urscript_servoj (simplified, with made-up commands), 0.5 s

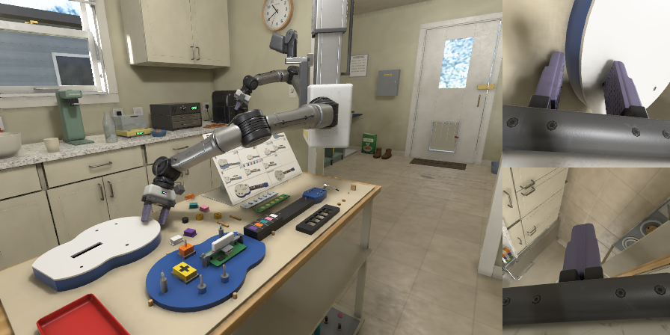R joints -15 121 24 121 96 -56 -42, 483 -364 332, 53 1 -85, -85 0 -53, 0. L joints 89 49 -120 58 66 -67 -22, 626 605 46, 11 60 -79, 68 53 50, 45. Torso joints 335. Base. Camera 228 1377 436, 10 -96 -27, -100 -9 -3
right: servoj([-0.2696, 2.1124, 0.4195, 2.1085, 1.6712, -0.9854, -0.7381])
right: rq_move(255)
left: servoj([1.5601, 0.8507, -2.0955, 1.0160, 1.1476, -1.1719, -0.3902])
left: rq_move(133)
set_torso([0.335])
set_base([0.000, 0.000, 0.0000])

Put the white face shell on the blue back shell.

right: servoj([-0.2580, 2.1060, 0.4164, 2.1071, 1.6773, -0.9966, -0.7493])
left: servoj([1.5801, 0.8658, -2.1053, 1.1698, 1.1306, -1.2373, -0.2973])
left: rq_move(139)
set_torso([0.332])
set_base([0.000, 0.000, 0.0001])
